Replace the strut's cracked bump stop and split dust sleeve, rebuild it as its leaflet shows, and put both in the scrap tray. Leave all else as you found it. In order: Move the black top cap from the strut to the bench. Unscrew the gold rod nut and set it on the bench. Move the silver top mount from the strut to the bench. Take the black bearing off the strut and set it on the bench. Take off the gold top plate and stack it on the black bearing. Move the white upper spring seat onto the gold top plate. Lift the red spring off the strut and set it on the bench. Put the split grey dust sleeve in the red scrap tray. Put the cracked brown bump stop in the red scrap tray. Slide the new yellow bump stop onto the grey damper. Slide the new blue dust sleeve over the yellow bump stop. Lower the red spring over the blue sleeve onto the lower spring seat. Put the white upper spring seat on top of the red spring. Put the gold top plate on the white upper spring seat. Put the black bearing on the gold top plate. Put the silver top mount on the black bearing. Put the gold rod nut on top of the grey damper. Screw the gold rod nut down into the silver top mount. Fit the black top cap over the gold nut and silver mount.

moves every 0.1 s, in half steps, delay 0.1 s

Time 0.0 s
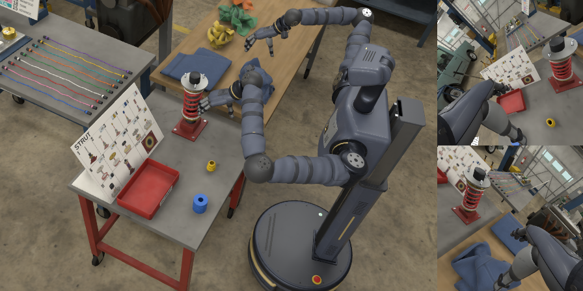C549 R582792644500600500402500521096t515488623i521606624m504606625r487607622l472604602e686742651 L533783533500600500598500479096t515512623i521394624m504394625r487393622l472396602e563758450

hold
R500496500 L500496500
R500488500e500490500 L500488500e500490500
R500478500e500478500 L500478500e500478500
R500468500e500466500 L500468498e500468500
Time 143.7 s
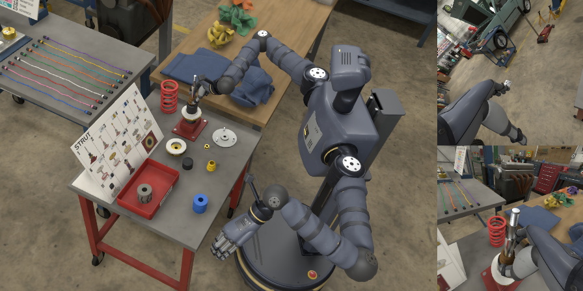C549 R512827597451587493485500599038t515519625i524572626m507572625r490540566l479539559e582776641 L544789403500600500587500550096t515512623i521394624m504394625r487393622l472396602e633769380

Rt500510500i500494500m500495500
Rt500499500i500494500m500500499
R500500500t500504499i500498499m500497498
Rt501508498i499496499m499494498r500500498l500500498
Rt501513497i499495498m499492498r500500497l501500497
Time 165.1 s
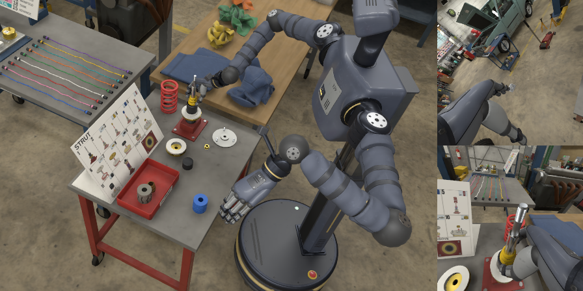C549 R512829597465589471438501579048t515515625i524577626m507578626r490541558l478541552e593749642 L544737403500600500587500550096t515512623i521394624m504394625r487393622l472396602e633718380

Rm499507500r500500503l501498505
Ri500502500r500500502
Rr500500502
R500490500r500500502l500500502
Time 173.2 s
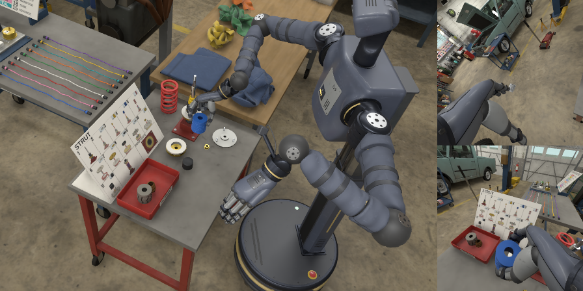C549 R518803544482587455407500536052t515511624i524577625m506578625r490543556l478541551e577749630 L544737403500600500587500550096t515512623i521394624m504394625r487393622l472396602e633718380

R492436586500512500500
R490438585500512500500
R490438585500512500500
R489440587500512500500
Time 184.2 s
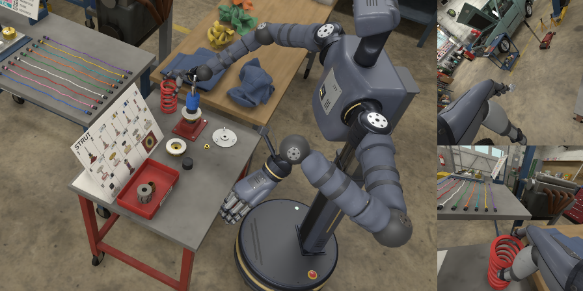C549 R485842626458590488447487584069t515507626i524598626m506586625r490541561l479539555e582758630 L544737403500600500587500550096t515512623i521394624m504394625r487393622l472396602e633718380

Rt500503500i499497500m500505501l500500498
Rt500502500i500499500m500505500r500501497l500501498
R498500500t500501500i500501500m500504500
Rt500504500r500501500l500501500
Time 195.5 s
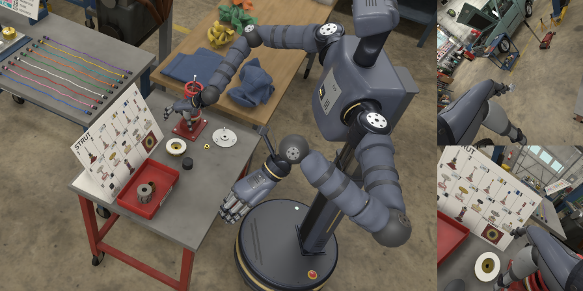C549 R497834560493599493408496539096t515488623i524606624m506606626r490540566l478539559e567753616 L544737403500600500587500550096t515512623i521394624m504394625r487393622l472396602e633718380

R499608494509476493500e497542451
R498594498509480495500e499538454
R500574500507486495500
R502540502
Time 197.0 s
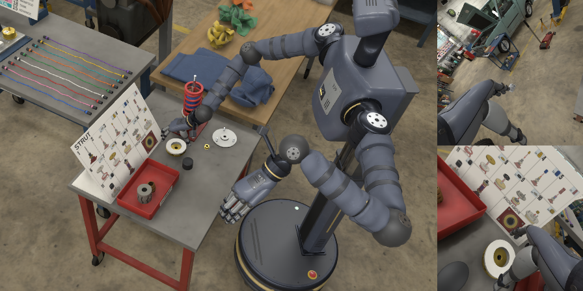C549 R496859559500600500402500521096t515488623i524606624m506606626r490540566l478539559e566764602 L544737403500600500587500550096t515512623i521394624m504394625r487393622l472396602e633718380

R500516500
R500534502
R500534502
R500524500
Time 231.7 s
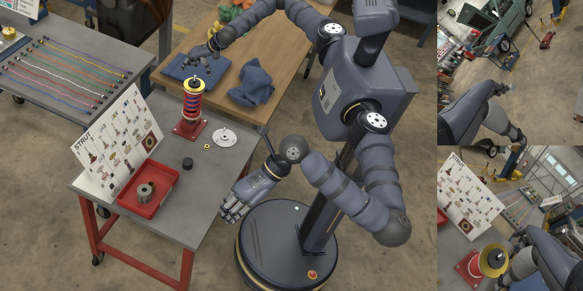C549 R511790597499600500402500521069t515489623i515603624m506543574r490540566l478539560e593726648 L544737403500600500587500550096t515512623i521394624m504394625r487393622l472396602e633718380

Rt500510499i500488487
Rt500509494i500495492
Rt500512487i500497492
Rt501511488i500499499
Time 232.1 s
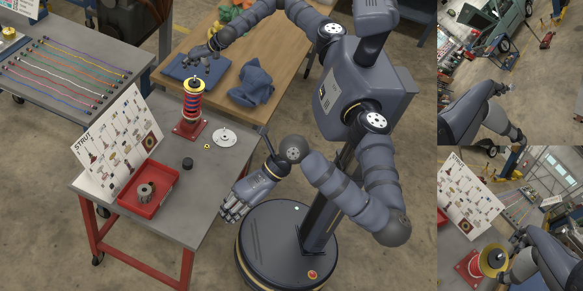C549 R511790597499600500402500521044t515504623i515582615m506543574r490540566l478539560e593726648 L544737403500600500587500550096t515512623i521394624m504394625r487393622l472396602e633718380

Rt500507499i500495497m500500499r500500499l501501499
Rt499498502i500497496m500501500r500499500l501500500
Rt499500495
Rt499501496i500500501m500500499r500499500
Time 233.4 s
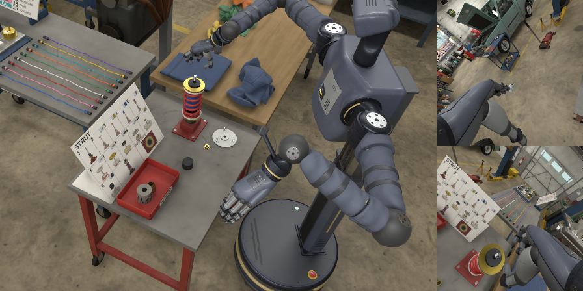C549 R515781596499600499404499527030t515516609i516578609m506543574r490540566l479539559e595724649 L544737403500600500587500550096t515512623i521394624m504394625r487393622l472396602e633718380

R568540479498516500500
R571558477498518500500e502510500
R569570477498520500500
R562576478498520500500
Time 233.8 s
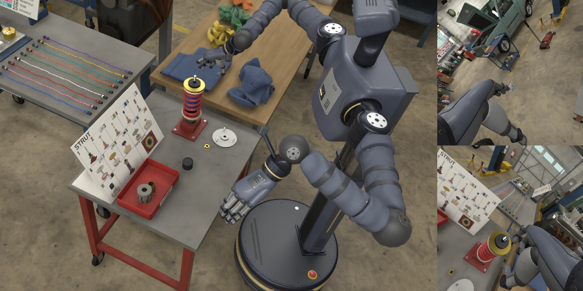C549 R529788591499600498408500538031t515515609i516579609m506543574r490540566l479539560e597725650 L544737403500600500587500550096t515512623i521394624m504394625r487393622l472396602e633718380

R558582480498518500500
R552584481498518500500
R546590484498520502500
R539594488498520502500
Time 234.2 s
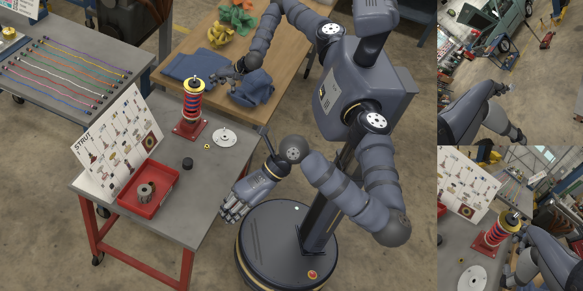C549 R541806587498600497414500551032t515515609i516579609m506543574r490540566l479539560e594733647 L544737403500600500587500550096t515512623i521394624m504394625r487393622l472396602e633718380

R533594489498520500500e473550471
R527596491498518500500e473550467
R523598492498518502500e479556466
R519600494498520502500e483560464
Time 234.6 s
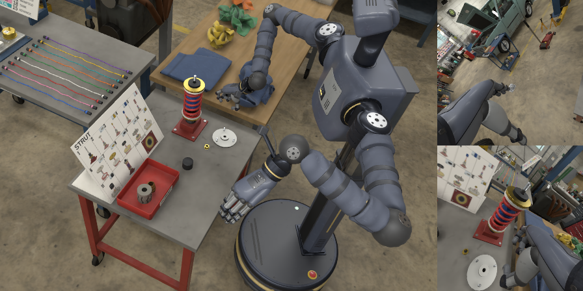C549 R549826584496600495423500563032t515515609i516579609m506543574r490540566l479539560e588744641 L544737403500600500587500550096t515512623i521394624m504394625r487393622l472396602e633718380

R515598495498520502500e486560460
R510598497498518502500e492558461
R506590499500516502500e496552463
R504572500500514502500e497542468
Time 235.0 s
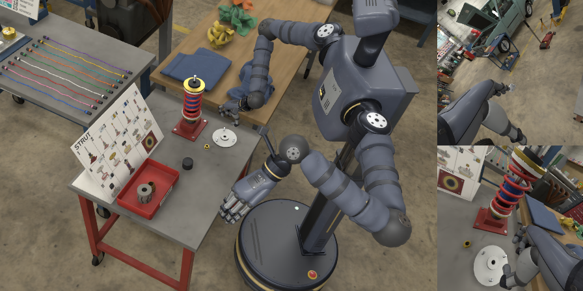C549 R552849583494600494433500574032t515515609i516579609m506543574r490540566l479539560e585757633 L544737403500600500587500550096t515512623i521394624m504394625r487393622l472396602e633718380

R502546500500510500500
R500520500500504500500
hold
hold
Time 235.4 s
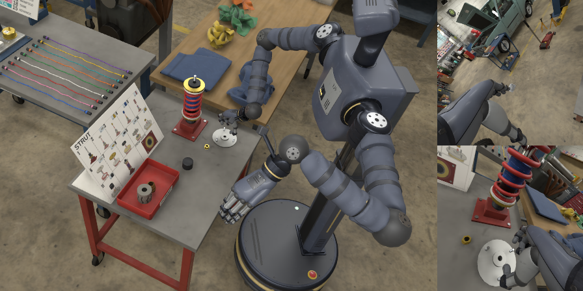C549 R552860583493600495438500579032t515515609i516579609m506543574r490540566l479539560e585764628 L544737403500600500587500550096t515512623i521394624m504394625r487393622l472396602e633718380

hold
hold
R502512500500510500500
R502528498500520500500
R502542498500514500500
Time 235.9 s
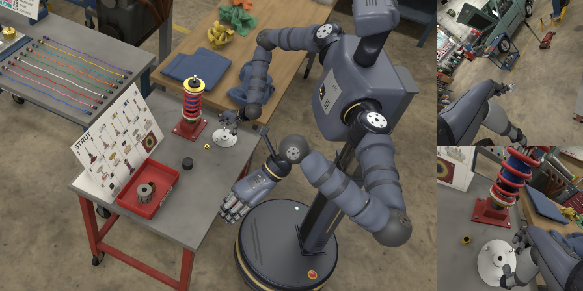C549 R552861583493600495441500580032t515515609i516579609m506543574r490540566l479539560e585764627 L544737403500600500587500550096t515512623i521394624m504394625r487393622l472396602e633718380

R500550500
R500546500
R500538500e496516481
R500528502
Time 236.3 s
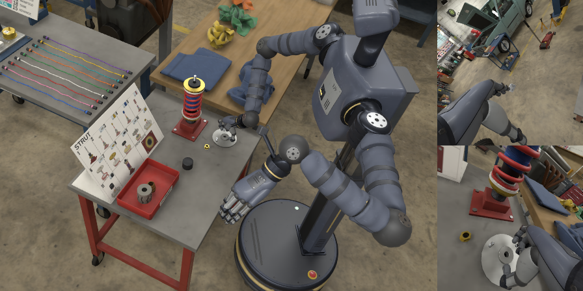C549 R553870583493600495446500584032t515515609i516579609m506543574r490540566l479539560e586771622 L544737403500600500587500550096t515512623i521394624m504394625r487393622l472396602e633718380

R500520500
hold
R502508502
Rt501499501
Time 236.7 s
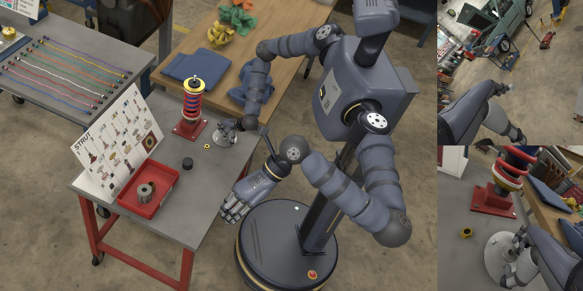C549 R552874583492600495446500584031t515515608i516579609m506543574r490540566l479539560e585772620 L544737402500600500587500550096t515512623i521394624m504394625r487393622l472396602e633718380

Rt502498501
Rt502502499i500496499
Rt502511499i501488499
Rt502511499
Rt502512500i502488500
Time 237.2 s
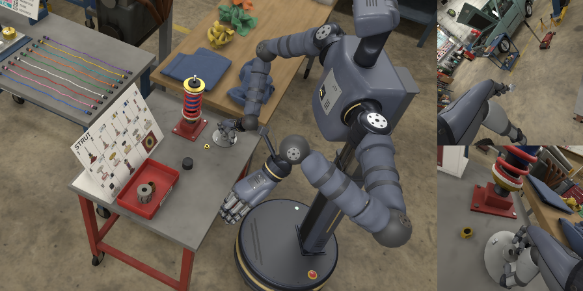C549 R552874583492600495446500584026t516518607i516575608m506543574r490540566l479539560e585772620 L544737403500600500587500550096t515512623i521394624m504394625r487393622l472396602e633718380

Rt501503499i501496498
Rt501509497i502489495m500500498r500500498l500500498
Rt501517493i503481490m500500497r500500497l501500497
Rt502520493i504479490m500500497
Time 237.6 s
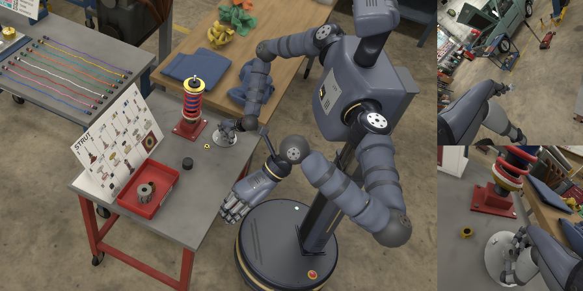C549 R552875583492600496446500584021t517521606i517571607m506543573r490540565l478539559e585772620 L544737403500600500587500550096t515512623i521394624m504394625r487393622l472396602e633718380

Rt502521493i504478490m500500497r500500497l501501497
Rt502522492m500500497r500500497
Rm500500497l500500498
Rm500500497r500500497l500500498
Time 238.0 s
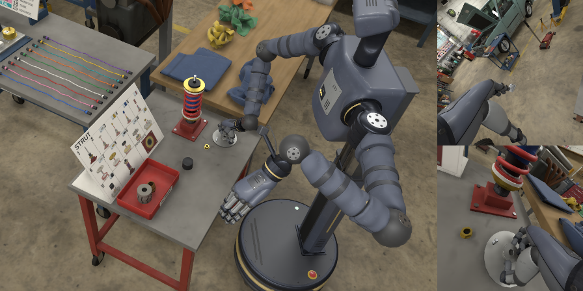C549 R552875583492600495446500584021t517521606i517571607m506543569r490540561l479540555e585772620 L544737403500600500587500550096t515512623i521394624m504394625r487393622l472396602e633718380

hold
R502502500m500500497r500501497l500501498
R502490500
R502472500m500501497r500501498l500501498
R500446502500494500500t502520493i504480491
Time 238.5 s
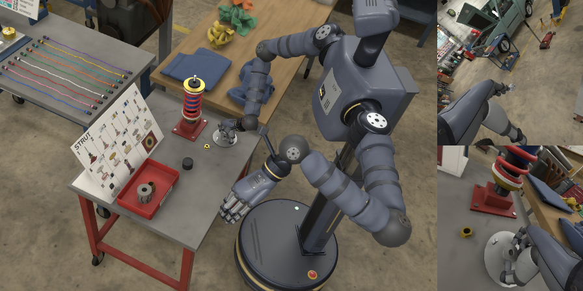C549 R553874583493600495446500584021t517521607i517571608m506543565r490541558l479541553e585772620 L544737403500600500587500550096t515512623i521394624m504394625r487393622l472396602e633718380

R500422502500486500500t501516495i503484493r499501498l500501498e496454540
R498404500500480500500m500501499e497440548
R498396502500474500500t501518493i503482491r499501499e503434551
R496394502500472500500t501520492i503480490r500501500e509432553
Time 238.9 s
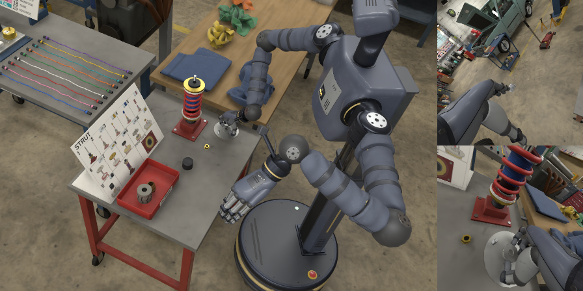C549 R552858583493600495438500579021t517521607i517571608m506544563r490542556l478542551e585763628 L544737403500600500587500550096t515512623i521394624m504394625r487393622l472396602e633718380

R494392503500470500500t502522491i504479489e517432552
R492392503500470500500r500501500e521430548
R490392503500472500500e526430545
R487394505500472500500e534432544
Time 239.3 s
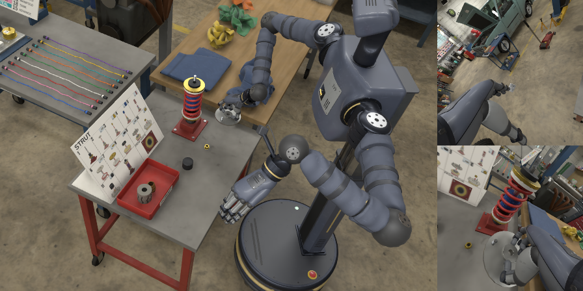C549 R551835584494600493422500563021t517521607i519571608m506545563r490543556l478542551e588748639 L544737403500600500587500550096t515512623i521394624m504394625r487393622l472396602e633718380

R483394506498470500500e542432540
R477396508498470500500
R473396509500472500500
R465400513500472500500
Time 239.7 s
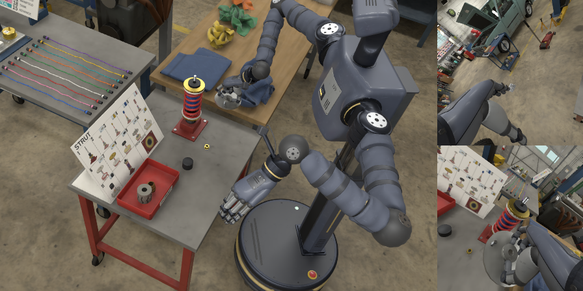C549 R547812585496600492410500544021t516521607i520571608m506545563r490543556l478542551e597733648 L544737403500600500587500550096t515512623i521394624m504394625r487393622l472396602e633718380

R454404516500472500500
R440416520500472500500
R425432525500470500500
R412454532500470500500t504522491
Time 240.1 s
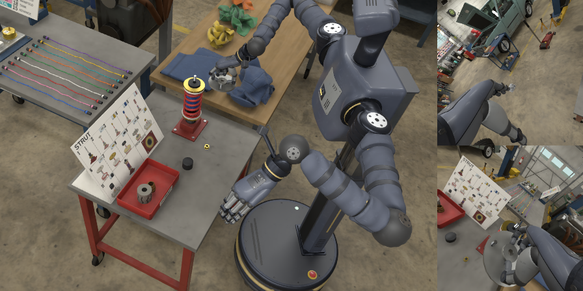C549 R538791588498600492403500524021t516521607i520571608m506545563r490543556l478542551e606725653 L544737403500600500587500550096t515512623i521394624m504394625r487393622l472396602e633718380

R404474535500472500500
R409498531500474502500
R423516527500476502500
R452532517500482502500e473504489
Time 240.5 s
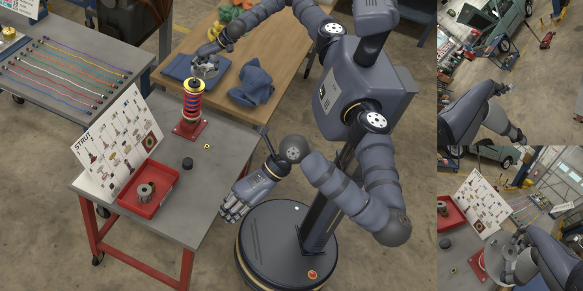C549 R518785595500600491400501503021t517521607i520571608m506545563r490543556l478542551e602723652 L544737403500600500587500550096t515512623i521394624m504394625r487393622l472396602e633718380

R479538508500486502500e486504495
R496526504e494504497
R502510500e500502500
Re500500500
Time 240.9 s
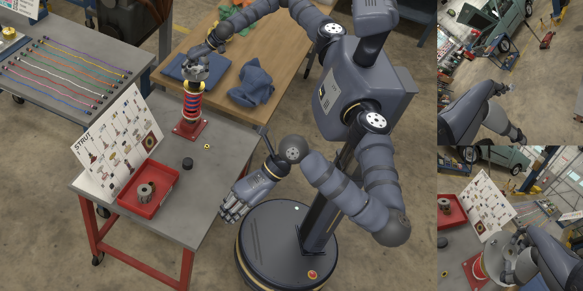C549 R511792597501600491400500492021t517521607i520571608m506545563r490543556l478542551e598724650 L544737403500600500587500550096t515512623i521394624m504394625r487393622l472396602e633718380

Rt504522491
hold
hold
R502506498504500498500
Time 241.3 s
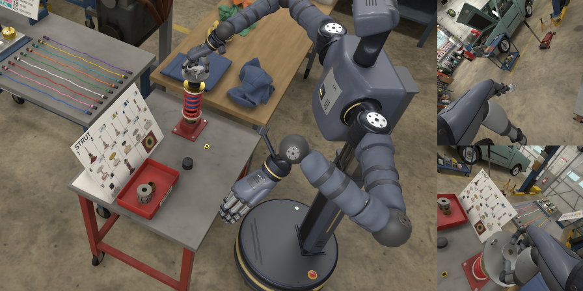C549 R511792597500600491400500493021t518521607i520571608m506545563r490543556l478542551e598724650 L544737403500600500587500550096t515512623i521394624m504394625r487393622l472396602e633718380

R502514498
R500518498504500500500
R500516498502500500500
R502510498
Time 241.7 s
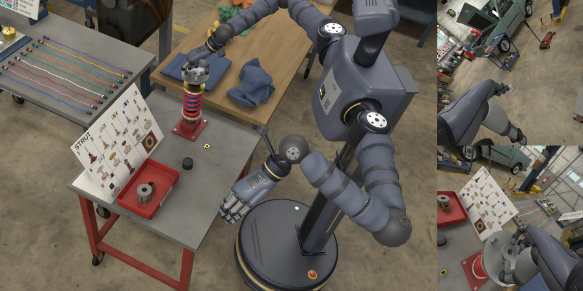C549 R511795597501600494400500493021t519521607i520571608m506545563r490543556l478542551e597725650 L544737403500600500587500550096t515512623i521394624m504394625r487393622l472396602e633718380

hold
hold
hold
R502512498
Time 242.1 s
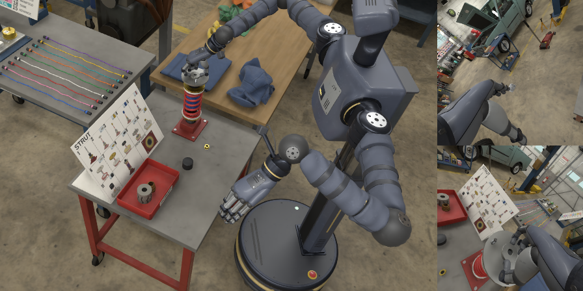C549 R511796597501600494400501493021t519521607i520571608m506545563r490543556l478542551e597726649 L544737403500600500587500550096t515512623i521394624m504394625r487393622l472396602e633718380

R502524498
R502526498
R502522498
R502518498
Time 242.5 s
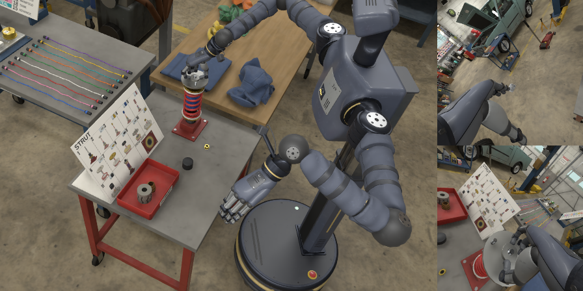C549 R511801597501600494400501493021t519521607i520571608m506545563r490543556l478542551e596727649 L544737403500600500587500550096t515512623i521394624m504394625r487393622l472396602e633718380

R502514498
hold
R502502498
hold
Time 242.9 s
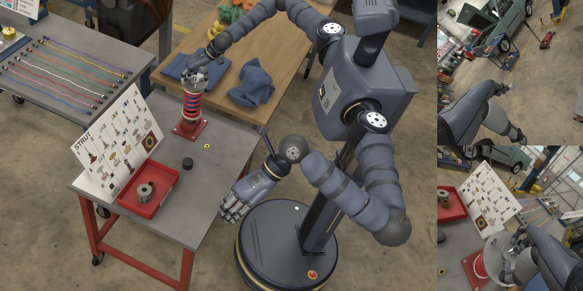C549 R511804597501600494400500493021t519521607i520571608m506545563r490543556l478542551e595728649 L544737403500600500587500550096t515512623i521394624m504394625r487393622l472396602e633718380

hold
Rt502512497i500488495
Rt501500500i500499500
Rt500498500i500501500
Rt499497500i500503500
Rt499496500i500504500
